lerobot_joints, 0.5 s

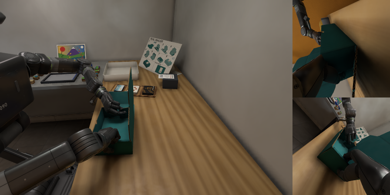R joints 83 47 -79 92 113 -51 -69, 539 -110 41, 26 20 -94, -11 98 18, 10, tips 15 39 123, 23 64 125, 6 64 124, -10 42 57, -22 41 53. L joints 65 57 -75 120 21 -30 -21, 547 130 45, 88 3 -47, -3 100 1, 2, tips 14 -36 124, 24 -54 126, 6 -52 125, -11 -43 56, -22 -42 51. Torso joints 188. Base. Camera 695 -546 539, -3 86 -51, 100 3 -1
{"right_j1.pos": 83.0, "right_j2.pos": 46.7, "right_j3.pos": -79.2, "right_j4.pos": 92.2, "right_j5.pos": 113.5, "right_j6.pos": -51.0, "right_j7.pos": -68.9, "right_grip.pos": 11, "right_thumb_x.pos": 14.9, "right_thumb_y.pos": 38.7, "right_thumb_z.pos": 123.2, "right_index_x.pos": 23.0, "right_index_y.pos": 64.5, "right_index_z.pos": 124.8, "right_middle_x.pos": 6.0, "right_middle_y.pos": 63.6, "right_middle_z.pos": 124.3, "right_ring_x.pos": -9.7, "right_ring_y.pos": 42.3, "right_ring_z.pos": 57.1, "right_little_x.pos": -21.6, "right_little_y.pos": 40.9, "right_little_z.pos": 53.0, "left_j1.pos": 65.0, "left_j2.pos": 56.6, "left_j3.pos": -74.9, "left_j4.pos": 120.3, "left_j5.pos": 20.9, "left_j6.pos": -30.0, "left_j7.pos": -20.7, "left_grip.pos": 2, "left_thumb_x.pos": 14.5, "left_thumb_y.pos": -36.3, "left_thumb_z.pos": 124.0, "left_index_x.pos": 23.9, "left_index_y.pos": -53.7, "left_index_z.pos": 125.6, "left_middle_x.pos": 6.2, "left_middle_y.pos": -52.4, "left_middle_z.pos": 125.0, "left_ring_x.pos": -10.5, "left_ring_y.pos": -42.9, "left_ring_z.pos": 55.7, "left_little_x.pos": -22.1, "left_little_y.pos": -41.6, "left_little_z.pos": 51.3, "t1.pos": 187.5, "forward.pos": 0.0, "left.pos": 0.0, "turn_left.pos": 0.0}

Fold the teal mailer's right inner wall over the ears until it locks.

{"right_j1.pos": 82.8, "right_j2.pos": 46.1, "right_j3.pos": -79.7, "right_j4.pos": 91.5, "right_j5.pos": 113.4, "right_j6.pos": -51.5, "right_j7.pos": -68.9, "right_grip.pos": 8, "right_thumb_x.pos": 15.9, "right_thumb_y.pos": 40.9, "right_thumb_z.pos": 122.6, "right_index_x.pos": 23.0, "right_index_y.pos": 64.4, "right_index_z.pos": 124.8, "right_middle_x.pos": 5.9, "right_middle_y.pos": 64.2, "right_middle_z.pos": 124.6, "right_ring_x.pos": -10.1, "right_ring_y.pos": 42.5, "right_ring_z.pos": 58.6, "right_little_x.pos": -21.7, "right_little_y.pos": 40.9, "right_little_z.pos": 52.6, "left_j1.pos": 65.1, "left_j2.pos": 56.6, "left_j3.pos": -74.9, "left_j4.pos": 120.2, "left_j5.pos": 20.9, "left_j6.pos": -29.9, "left_j7.pos": -20.8, "left_grip.pos": 41, "left_thumb_x.pos": 15.4, "left_thumb_y.pos": -18.5, "left_thumb_z.pos": 124.0, "left_index_x.pos": 23.8, "left_index_y.pos": -74.0, "left_index_z.pos": 125.5, "left_middle_x.pos": 6.3, "left_middle_y.pos": -73.9, "left_middle_z.pos": 124.9, "left_ring_x.pos": -10.4, "left_ring_y.pos": -40.8, "left_ring_z.pos": 63.6, "left_little_x.pos": -21.2, "left_little_y.pos": -39.1, "left_little_z.pos": 57.5, "t1.pos": 187.0, "forward.pos": 0.0, "left.pos": 0.0, "turn_left.pos": 0.0}
